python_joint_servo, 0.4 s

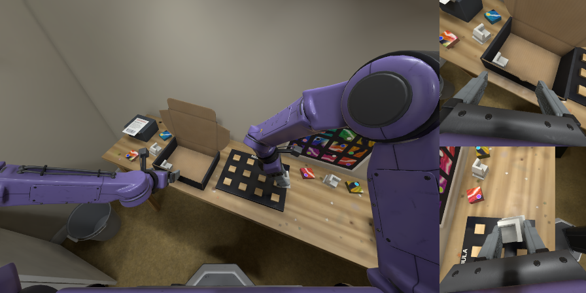R joints 135 -6 16 104 119 71 124, 441 -229 129, -16 -54 -83, -98 15 10, 43. L joints 124 58 30 137 11 61 84, 470 212 116, 67 -7 -74, -10 -100 0, 94. Torso joints 769. Base. Head 0 50. Camera 127 1 680, 64 0 -77, 0 -100 0
right.servo_j([2.365, -0.109, 0.288, 1.815, 2.085, 1.243, 2.172])
right.gripper.move(0.043)
left.servo_j([2.171, 1.007, 0.520, 2.399, 0.192, 1.058, 1.461])
left.gripper.move(0.094)
torso.move(0.769)
base.move(0.000, 0.000, 0.000)
head.move(-0.002, 0.873)

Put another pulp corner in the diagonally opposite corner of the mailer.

right.servo_j([2.365, -0.219, 0.494, 1.680, 1.918, 1.216, 1.876])
right.gripper.move(0.040)
left.servo_j([2.262, 1.152, 0.416, 2.387, 0.185, 1.099, 1.412])
